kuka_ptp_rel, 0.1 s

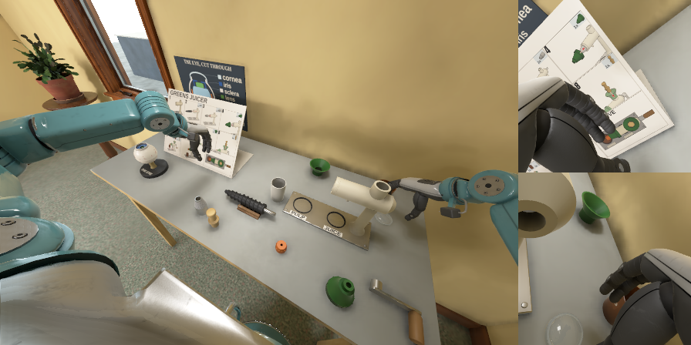R joints 57 28 -36 73 59 -71 -21, 611 -201 90, 0 0 -100, 74 67 0, 70, tips 15 4 124, 21 89 125, 4 89 125. L joints 61 87 -58 117 60 -62 48, 460 431 172, 0 1 -100, -98 -19 0, 32, tips 15 -23 125, 21 -70 125, 4 -70 125. Torso joints 345. Base. Camera 128 38 544, 63 33 -70, 46 -89 0

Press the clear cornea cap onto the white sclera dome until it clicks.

R: PTP_REL {A1 -0.48, A2 0.10, A3 0.05, A4 -0.03, A5 -0.07, A6 0.48, A7 -0.14}
R: GRIP(69.8)
